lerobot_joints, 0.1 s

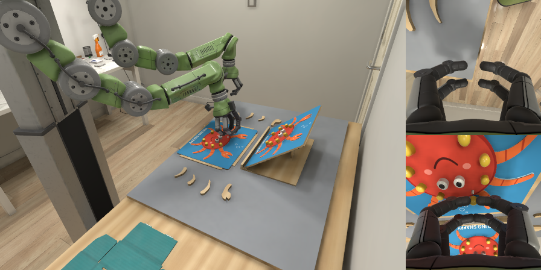R joints -42 29 14 56 124 112 122, 549 120 46, 30 -16 -94, 47 88 0, 7, tips 19 -11 130, 18 12 130, -18 6 130, -18 -6 130. L joints 31 12 45 47 134 130 90, 514 457 75, 1 0 -100, -98 21 -1, 19, tips 18 17 131, 18 -17 131, -18 -17 130, -18 17 130. Torso joints 751. Base. Camera 606 -741 580, -17 83 -53, 98 16 -6
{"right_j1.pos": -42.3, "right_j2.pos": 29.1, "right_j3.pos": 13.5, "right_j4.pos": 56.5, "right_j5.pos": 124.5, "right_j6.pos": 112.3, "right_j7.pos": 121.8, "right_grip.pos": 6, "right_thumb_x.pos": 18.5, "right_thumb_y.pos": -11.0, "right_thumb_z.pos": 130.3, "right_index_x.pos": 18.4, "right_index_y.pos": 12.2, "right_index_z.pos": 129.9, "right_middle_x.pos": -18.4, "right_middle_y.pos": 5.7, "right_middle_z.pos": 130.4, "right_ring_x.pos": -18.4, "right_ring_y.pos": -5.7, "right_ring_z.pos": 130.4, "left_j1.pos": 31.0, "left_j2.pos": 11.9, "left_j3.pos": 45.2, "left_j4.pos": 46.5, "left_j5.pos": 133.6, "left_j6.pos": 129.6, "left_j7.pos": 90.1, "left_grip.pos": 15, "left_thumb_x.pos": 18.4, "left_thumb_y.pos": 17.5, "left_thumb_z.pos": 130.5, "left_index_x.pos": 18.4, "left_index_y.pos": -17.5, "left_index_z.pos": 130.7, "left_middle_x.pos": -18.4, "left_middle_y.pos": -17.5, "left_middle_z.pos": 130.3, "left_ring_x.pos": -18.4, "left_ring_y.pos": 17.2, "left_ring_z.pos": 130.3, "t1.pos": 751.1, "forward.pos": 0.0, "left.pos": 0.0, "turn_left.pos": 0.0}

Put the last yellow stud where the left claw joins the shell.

{"right_j1.pos": -42.2, "right_j2.pos": 29.3, "right_j3.pos": 13.0, "right_j4.pos": 56.2, "right_j5.pos": 125.1, "right_j6.pos": 111.2, "right_j7.pos": 122.3, "right_grip.pos": 0, "right_thumb_x.pos": 18.5, "right_thumb_y.pos": -6.5, "right_thumb_z.pos": 127.2, "right_index_x.pos": 18.4, "right_index_y.pos": 4.1, "right_index_z.pos": 125.8, "right_middle_x.pos": -18.4, "right_middle_y.pos": -3.1, "right_middle_z.pos": 125.5, "right_ring_x.pos": -18.4, "right_ring_y.pos": 3.1, "right_ring_z.pos": 125.5, "left_j1.pos": 31.0, "left_j2.pos": 12.0, "left_j3.pos": 45.1, "left_j4.pos": 46.4, "left_j5.pos": 133.7, "left_j6.pos": 129.5, "left_j7.pos": 90.1, "left_grip.pos": 15, "left_thumb_x.pos": 18.4, "left_thumb_y.pos": 16.6, "left_thumb_z.pos": 130.6, "left_index_x.pos": 18.4, "left_index_y.pos": -17.1, "left_index_z.pos": 130.3, "left_middle_x.pos": -18.4, "left_middle_y.pos": -17.7, "left_middle_z.pos": 130.4, "left_ring_x.pos": -18.4, "left_ring_y.pos": 16.4, "left_ring_z.pos": 130.2, "t1.pos": 751.1, "forward.pos": 0.0, "left.pos": 0.0, "turn_left.pos": 0.0}
